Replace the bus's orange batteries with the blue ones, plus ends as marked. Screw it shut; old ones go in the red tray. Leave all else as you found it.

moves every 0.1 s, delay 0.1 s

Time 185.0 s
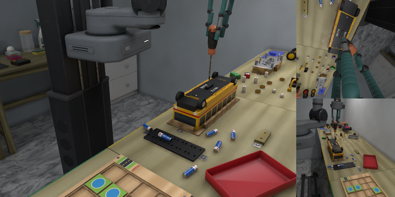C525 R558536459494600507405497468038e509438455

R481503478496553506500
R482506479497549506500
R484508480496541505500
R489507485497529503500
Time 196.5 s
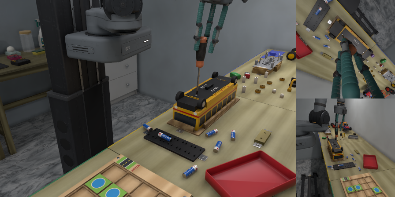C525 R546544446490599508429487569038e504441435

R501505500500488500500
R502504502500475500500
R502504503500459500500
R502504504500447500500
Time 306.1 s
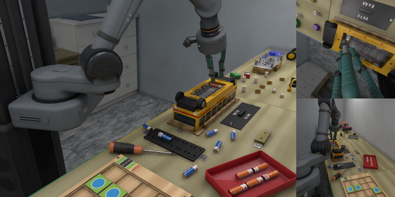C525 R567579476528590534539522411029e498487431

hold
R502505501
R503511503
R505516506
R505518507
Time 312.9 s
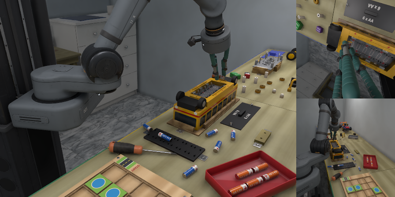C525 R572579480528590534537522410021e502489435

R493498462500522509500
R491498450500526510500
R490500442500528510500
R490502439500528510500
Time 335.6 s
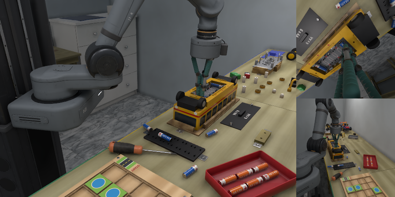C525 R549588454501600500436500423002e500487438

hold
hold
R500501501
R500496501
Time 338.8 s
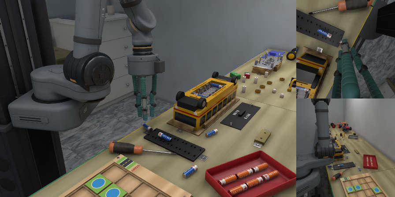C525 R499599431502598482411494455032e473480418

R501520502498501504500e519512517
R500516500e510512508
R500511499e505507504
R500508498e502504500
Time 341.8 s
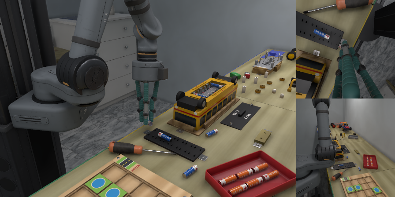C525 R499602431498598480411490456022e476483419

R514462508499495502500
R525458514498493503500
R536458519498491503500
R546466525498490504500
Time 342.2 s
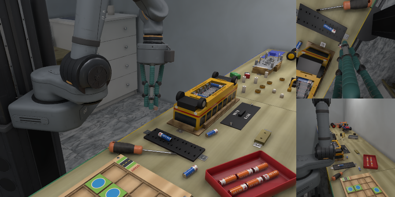C525 R507585435497598479415487448021e475481417

R553474528499489504500
R557483530499489504500
R558489530500490504500
R558497529502490505500
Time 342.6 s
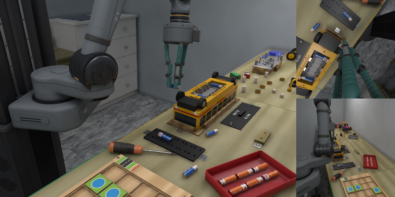C525 R526575445494597478424481438021e487485428

R555504528504490505500
R545511522504491504500
R532516516503493502500
R519516509502496500500
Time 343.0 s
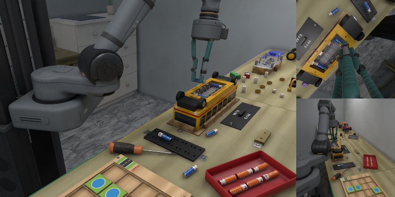C525 R550576457488597481436478427021e509498443

R509513504502498500500
R503507501
hold
R500501500
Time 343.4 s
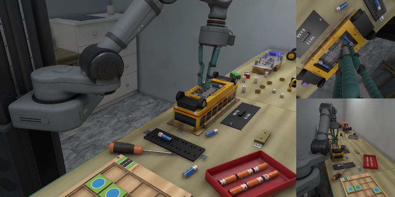C525 R553580459488598482438479424021e511500444

hold
hold
R500503500
R500506500
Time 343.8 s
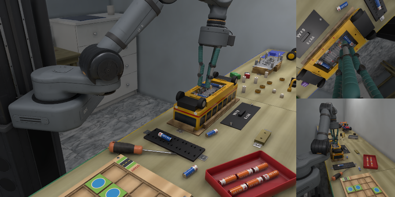C525 R554581459488598482438479424021e512500444

R500510500
R500512500
R500511500
R500508500
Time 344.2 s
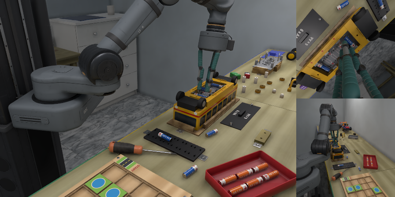C525 R554585459488598482438479424021e512501444

R500507500
R500507500
R500508500
R500506500500500500510
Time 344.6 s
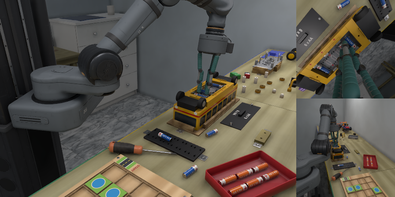C525 R554587459489598482438479424021e513502444

R500504500500500500507
hold
hold
hold
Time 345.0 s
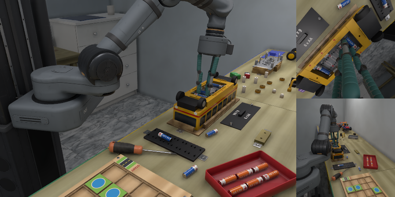C525 R554588459489598482438479424028e513502444

hold
R500497501
R501493501
R501490502502500498500
R501490502505500497471
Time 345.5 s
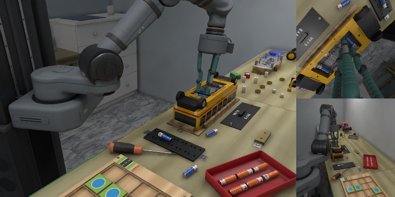C525 R554587459489598483438479424029e513502444

R500493500509501495500
R500497499511501493500
R500498499510500494500
R500499500507500496500
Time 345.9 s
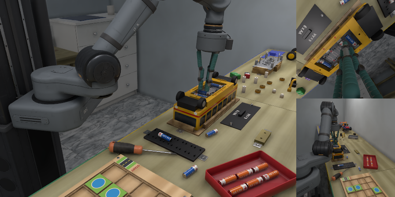C525 R554584459497600495436494423012e507497437

R500503501504500498500
R500506501
R500506500e501505497
R500506500
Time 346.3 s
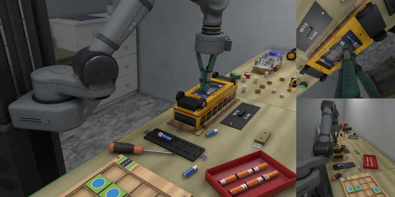C525 R554586459500600500437500423002e505495433

R500505499
R500504500
R500505500
R500506500
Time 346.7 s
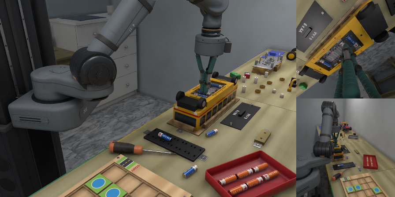C525 R554587459500600500436500423002e505497432

R500507500
R500508500
hold
hold
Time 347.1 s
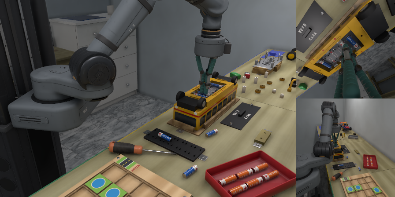C525 R554588459500600500436500423002e505497432

R500502500
R500496500
R500484500
R499471500500499500500
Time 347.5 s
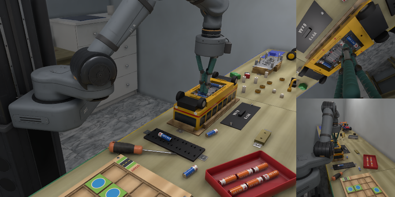C525 R554587459500600500437500423002e505497432

R496465496499496500500
R492468490499493501540
R484477480498487502540
R475489470497482503540
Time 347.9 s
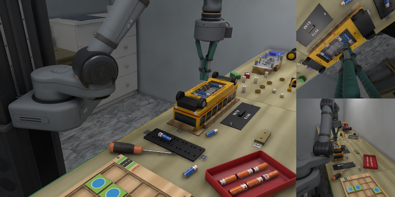C525 R551573456500600500443500418005e501492430

R467499461497478503540
R462505456498477504540
R459509453498477504540
R459512452498477504534
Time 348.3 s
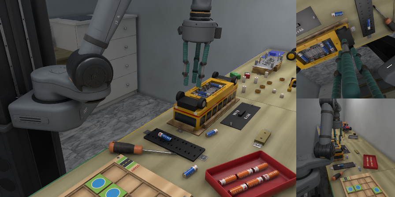C525 R535573437497600495476494403042e486485417

R459516453499477505500
R461521455499477506500
R465529460499478505500
R471535467500481505500
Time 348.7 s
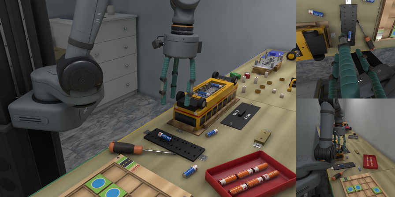C525 R520581420493599491507492401067e477482408

R479538476500485504500
R487536485500490503500
R494527493500495502500
R498517498500498501500
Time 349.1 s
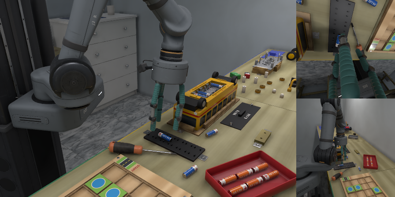C525 R512598411490599490527493404067e479484405

R499508499
hold
hold
hold
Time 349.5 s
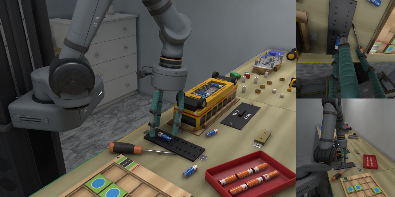C525 R511600410490599490528493404067e480485405

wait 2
R501504501
R501508502500499500500
R501511503
R500512502
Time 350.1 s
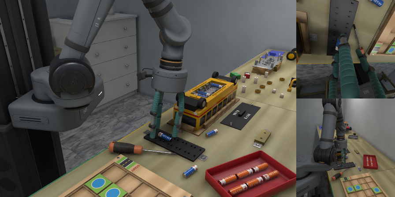C525 R512602411490599490529493404067e482485406

R500512501
R500509500
R500506500
R500504500
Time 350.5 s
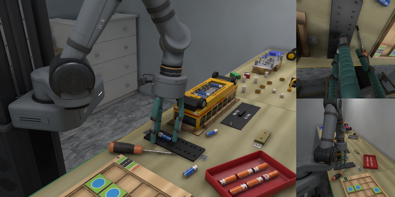C525 R512606411490599490529493404067e485487407

hold
hold
R500500500500500499460
R500500500500500499460
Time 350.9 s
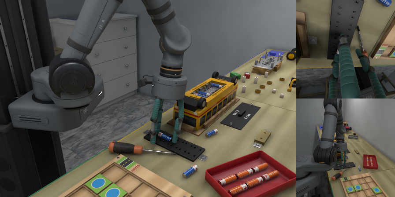C525 R512607411490599490529493404067e485488407

R500500500500500500460
R500500500500500500460
R500500500500500500490
R500500500500500500490
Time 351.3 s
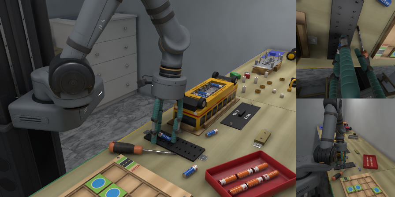C525 R512607411491599490529493404059e485488407

R500500500500500500490
hold
hold
hold
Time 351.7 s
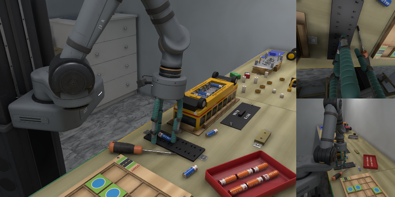C525 R512607411491599490529493404058e485488407

R500498500
R500494500
R497491501
R492489501
R482491502
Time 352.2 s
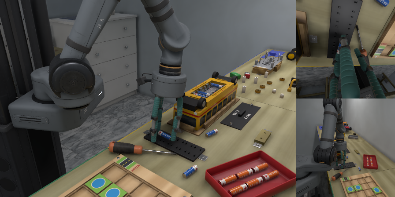C525 R511605412491599490529493404058e483486407

R473495503
R468498504
R466500504e477497495
R467501503e478499494
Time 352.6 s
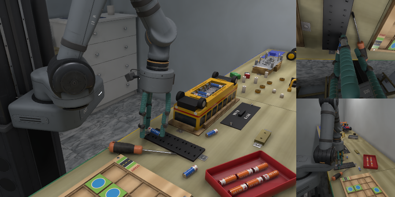C525 R500603413492599489529492405058e472483405

R470503503501501501500e480501496
R479507503e489504499
R487512502e498506503
R495513501e503508504
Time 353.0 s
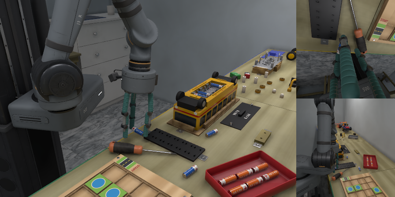C525 R489604414491599490528492404058e467483405

R499512500e505508504
R500508500e502506502
R500504500500500500510
R500502500500500500508
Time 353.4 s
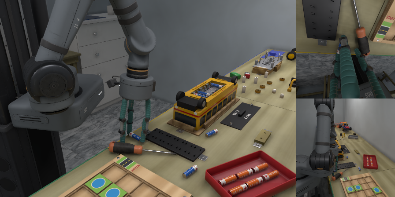C525 R488609415490599490528493404058e468487406

hold
R500500500
hold
hold
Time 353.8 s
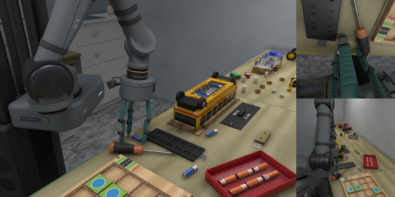C525 R488609415490599490528493404067e468487406

hold
R500497500
R500492500500501500500
R501484500500506499500
R501478501500512498465
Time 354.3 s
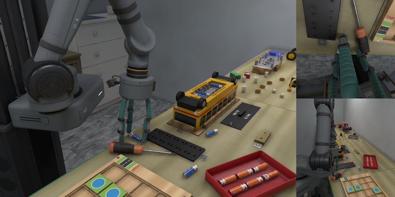C525 R488607415490599490526493404067e466485405

R501474502500522496500
R502474503501532495500
R503481503501540494500
R504489503501544494500
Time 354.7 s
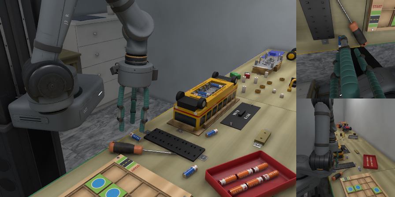C525 R489596415494600494488494401048e456481399

R503497503502540495500
R502502503502534496500
R501504501502524497500
R501503501501515498500
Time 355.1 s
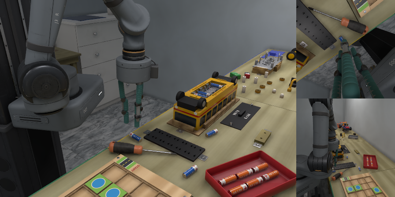C525 R490595416499600499441498419032e453481397

hold
R500501500500502500500
hold
R500500500
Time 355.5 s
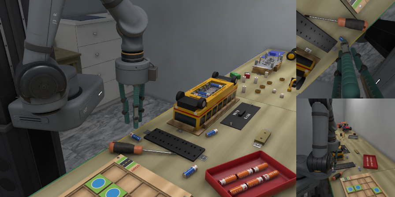C525 R490596417500600500430500428032e453481397

R500501500
R500507500500499500500
R500514499
R500522499500499500500
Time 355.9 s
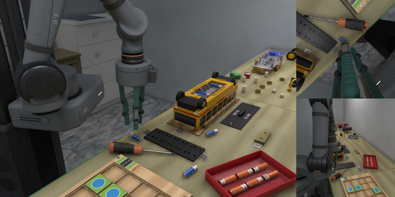C525 R490598417500600500431500428032e454481398

R500526500e514511510
R499522500
R499515500
R500509500
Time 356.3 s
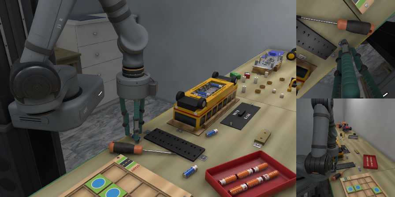C525 R490608416500600500431499427032e460485402

R500506500
R500503500
hold
hold
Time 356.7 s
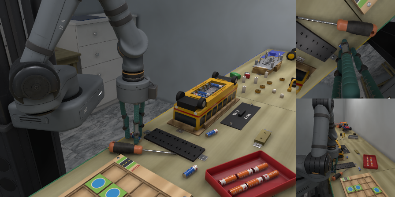C525 R490610416500600500431500427032e462487403

R500500500500499500468
hold
R500500500500500500500
hold
hold
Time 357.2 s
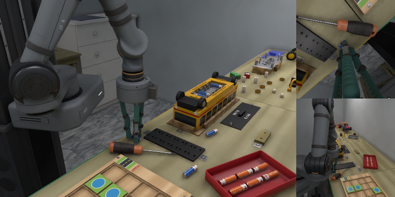C525 R490610416500600500432500427024e462487403

hold
hold
hold
R500499500
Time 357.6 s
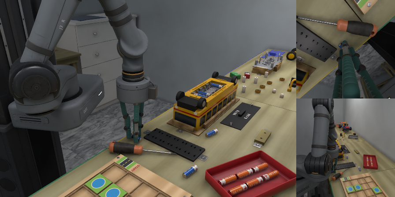C525 R490610416500600500432500427022e462487403

R500494500
R500489500
R500487500
R500488500
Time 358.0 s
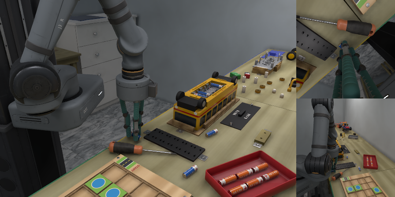C525 R490607416500600500432500427022e459485401

R500493500
R500498500
hold
hold
R501493500
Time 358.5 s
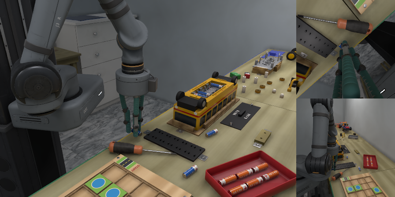C525 R490604416500600500432500427022e458484400

R502484501
R507473505499498501500
R514464510498497502500
R524460517497497503500
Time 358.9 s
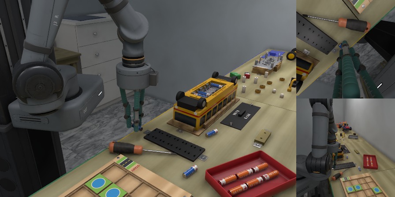C525 R492596418499600499433499426022e455481398

R533460524496496503500
R542467530495495503500
R548475534495496503500
R551482536495497503500
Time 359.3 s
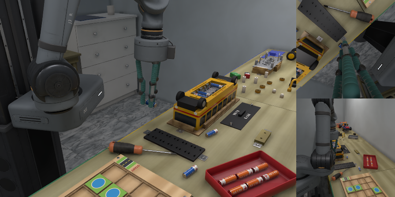C525 R506580428495600494438492422022e468483406

R552486537495497502500
R553490538496498501500
R554493538496499501500
R553496537497500501500
